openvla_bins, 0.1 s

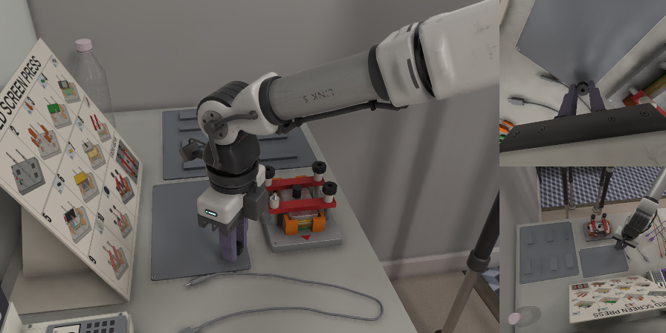R -23 119 687, 0 82 57, 47 -50 72, 21. Base. Camera 1268, 0 -82 -57

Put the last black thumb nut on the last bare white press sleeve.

131 118 125 128 102 110 31 128 128 128
